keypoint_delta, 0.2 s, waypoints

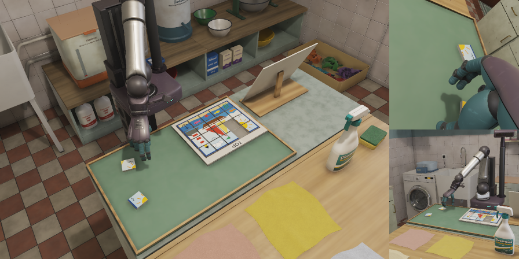R -219 881 788, 0 100 -3, 2 -3 -100, 57, tips 15 10 125, 24 83 125, 6 83 126, -10 41 66, -22 39 59. Base. Camera 950, -4 70 71, 100 5 0

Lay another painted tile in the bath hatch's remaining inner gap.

R470501490492500497506501507t501500500i500500500r500500500l500500500 B500500500
